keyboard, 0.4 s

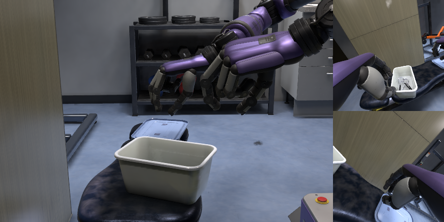R -10 447 1600, -33 94 -2, -94 -33 8, 24, tips 26 57 217, 42 107 220, 11 107 219, -17 71 115, -37 68 104. L 162 297 1101, -26 92 31, 96 27 -1, 45, tips 26 -46 218, 41 -117 220, 11 -118 219, -17 -70 115, -37 -69 104. Camera 1031, 0 28 96, 100 2 0

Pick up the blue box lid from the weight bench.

R> a16 f41 w59 k1 e7 l5
